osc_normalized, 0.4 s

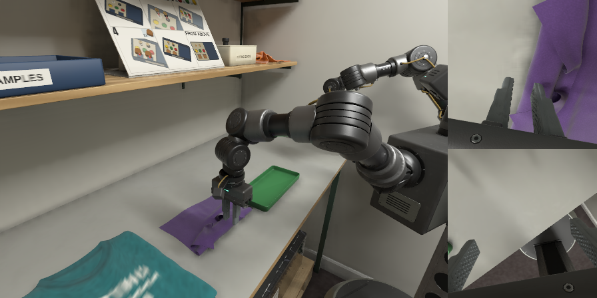R 449 87 156, 0 0 -100, 0 -100 0, 110. L 214 692 55, 0 0 -100, 90 44 0, 23. Camera -308 971 527, 83 -40 -39, -43 -90 1

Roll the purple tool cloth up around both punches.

[0.000, 0.000, 0.000, 0.000, 0.000, 0.000, -1.00, -0.007, 0.001, -0.133, 0.000, 0.000, 0.000, 0.59]
